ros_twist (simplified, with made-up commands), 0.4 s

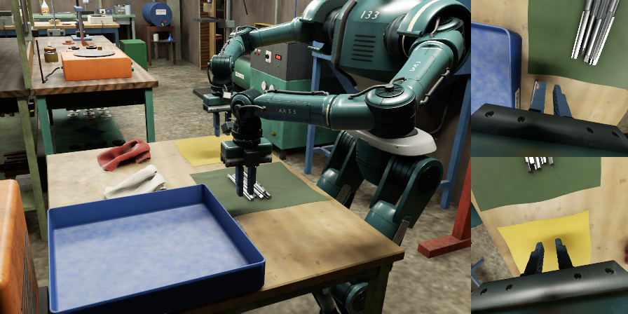R 398 -235 91, -1 0 -100, 100 1 -1, 24. L 484 129 70, 0 0 -100, -100 8 0, 15. Base. Camera 873 958 518, -37 -85 -37, -92 40 2

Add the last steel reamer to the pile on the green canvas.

right_twist: {linear: {x: 0.000, y: 0.000, z: 0.000}, angular: {x: 0.00, y: 0.00, z: 0.00}}
right_gripper: {position: 0.024}
left_twist: {linear: {x: 0.065, y: 0.136, z: -0.024}, angular: {x: 0.00, y: 0.01, z: -0.06}}
left_gripper: {position: 0.015}
cmd_vel: {linear: {x: 0.000, y: 0.000}, angular: {z: 0.000}}
